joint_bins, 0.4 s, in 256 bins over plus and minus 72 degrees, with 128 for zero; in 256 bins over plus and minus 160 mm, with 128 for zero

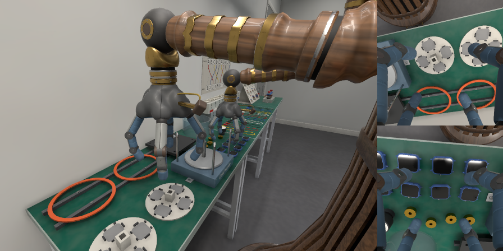R joints -50 -17 35 95 10 -82 -35, 428 -232 861, -1 0 -100, 65 76 0, 130, tips 0 -79 179, 70 0 179, 0 70 179, -70 0 179. L joints -12 -16 11 115 3 -99 -54, 415 248 983, -1 -1 -100, -55 83 0, 129, tips 0 79 179, 69 0 179, 0 -69 179, -70 0 179. Torso joints 707. Camera 155 545 1205, 51 -79 -34, -84 -55 1

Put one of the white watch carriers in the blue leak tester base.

128 128 128 128 128 128 128 125 128 139 128 116 128 128 128 116 128 140 128 128 124 130 128 117 127 137 115 124 128 117 128 117 128 128 128 139 128 139 128 128 128
